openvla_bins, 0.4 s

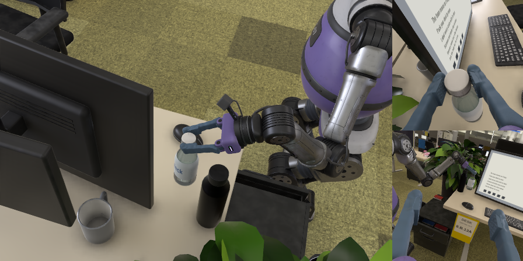R 149 -580 1282, 0 82 -57, -100 -3 -4, 100. L -17 22 900, -92 16 34, 10 -77 63, 31. Camera 954, 8 -62 -78

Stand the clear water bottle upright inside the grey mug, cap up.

128 128 128 128 128 128 255 106 154 73 127 126 128 60
